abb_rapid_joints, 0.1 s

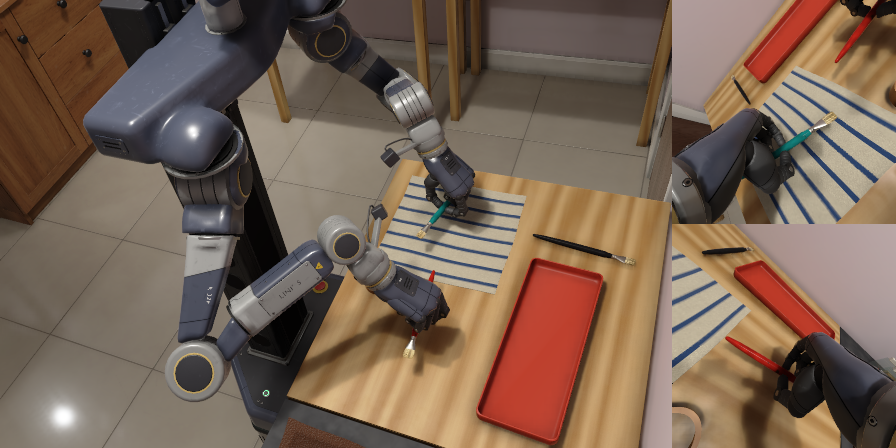R joints 75 50 -104 129 22 -81 48, 395 -183 38, 0 0 -100, 100 5 0, 1, tips 17 35 106, 18 57 108, 6 45 64, -10 42 57, -22 41 52. L joints 48 35 -86 125 23 -98 38, 359 80 36, -17 3 -98, -94 29 17, 1, tips 18 -35 106, 18 -57 108, 6 -45 64, -10 -43 57, -22 -41 52. Torso joints 505. Base. Camera 655 -783 1027, -37 57 -73, 91 38 -16
T_ROB_R: MoveAbsJ [75.5,49.8,-103.6,128.6,22.4,-80.6,48.5], vmax, fine, tool0;
T_ROB_R: g_MoveTo 1.1;
T_ROB_R: Set_thumb [17.5,34.9,106.2];
T_ROB_R: Set_index [18.4,57.3,107.7];
T_ROB_R: Set_middle [6.5,44.6,64.3];
T_ROB_R: Set_ring [-10.0,42.5,57.2];
T_ROB_R: Set_little [-21.8,41.0,52.4];
T_ROB_L: MoveAbsJ [47.9,34.7,-86.2,124.5,23.5,-98.2,38.2], vmax, fine, tool0;
T_ROB_L: g_MoveTo 1.4;
T_ROB_L: Set_thumb [17.7,-34.8,106.3];
T_ROB_L: Set_index [18.4,-57.4,108.0];
T_ROB_L: Set_middle [6.4,-44.8,64.5];
T_ROB_L: Set_ring [-10.0,-42.5,57.2];
T_ROB_L: Set_little [-21.6,-41.5,52.1];
Set_torso [504.7];
Set_base [0.0,0.0,0.0];

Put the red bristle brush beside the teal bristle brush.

T_ROB_R: MoveAbsJ [75.5,49.7,-103.7,128.6,22.4,-80.5,48.5], vmax, fine, tool0;
T_ROB_R: g_MoveTo 0.0;
T_ROB_R: Set_thumb [18.4,38.4,104.8];
T_ROB_R: Set_index [18.6,53.5,106.5];
T_ROB_R: Set_middle [6.5,44.7,65.0];
T_ROB_R: Set_ring [-10.1,42.7,57.1];
T_ROB_R: Set_little [-21.2,40.2,53.1];
T_ROB_L: MoveAbsJ [40.5,30.9,-88.4,127.6,13.9,-107.4,51.8], vmax, fine, tool0;
T_ROB_L: g_MoveTo 0.0;
T_ROB_L: Set_thumb [17.7,-37.5,104.5];
T_ROB_L: Set_index [18.4,-53.7,106.3];
T_ROB_L: Set_ring [-10.1,-42.8,57.0];
T_ROB_L: Set_little [-21.2,-41.5,52.1];
Set_base [0.0,0.1,0.0];
